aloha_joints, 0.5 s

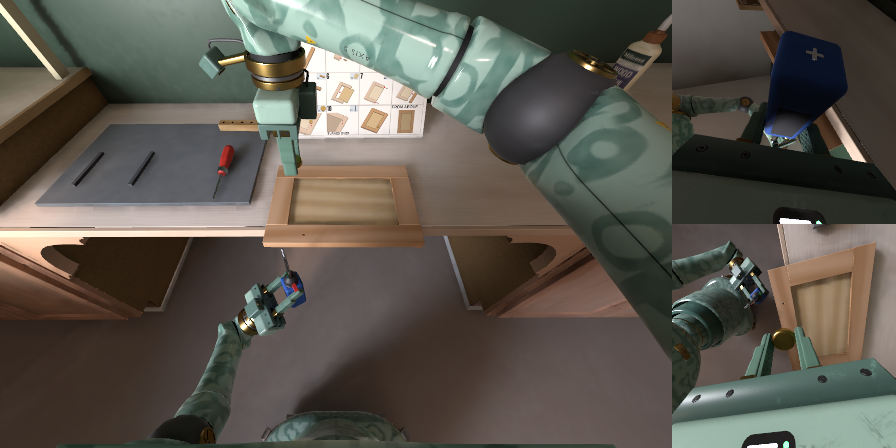R joints 107 -5 -76 68 136 -131 30, 520 71 988, -1 1 -100, 100 1 -1, 31. L joints 16 -7 18 50 159 -122 -90, 433 100 700, 42 -73 54, 87 50 0, 42. Torso joints 224. Base. Head 0 53. Camera 192 0 1249, 60 0 -80, 0 -100 0
[0.281, -0.116, 0.313, 0.864, 2.773, -2.127, -1.577, 0.38, 1.862, -0.080, -1.322, 1.186, 2.377, -2.286, 0.526, 0.28, 0.224, 0.000, 0.000, 0.000, 0.000, 0.922]

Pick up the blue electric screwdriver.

[0.273, -0.122, 0.298, 0.934, 2.795, -2.130, -1.567, 0.28, 1.982, -0.036, -1.420, 1.301, 2.408, -2.158, 0.529, 0.01, 0.172, 0.000, 0.000, 0.000, -0.001, 0.922]
